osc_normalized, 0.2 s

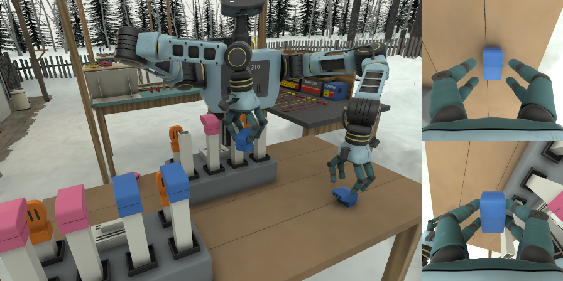R 420 -106 229, 2 10 -100, -83 -56 -7, 34, tips 19 -24 130, 19 26 131, -19 25 131, -19 -25 131. L 521 179 77, 0 0 -100, 98 19 0, 52, tips 19 34 131, 19 -34 131, -19 -34 131, -19 34 131. Base. Camera 1047 -338 505, -90 18 -40, 22 97 -4

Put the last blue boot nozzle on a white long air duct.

[-0.155, -0.008, 0.192, 0.030, 0.007, 0.452, 0.65, 0.000, 0.000, 0.000, 0.000, 0.000, 0.000, 0.000, 0.000, 0.000, 0.000, 0.000, 0.000, 0.000, 0.000, 0.000, 0.000, 0.000, 0.000, 0.06, 0.000, 0.000, 0.000, 0.000, 0.000, 0.000, 0.000, 0.000, 0.000, 0.000, 0.000, 0.000, 0.000, 0.000, 0.000]
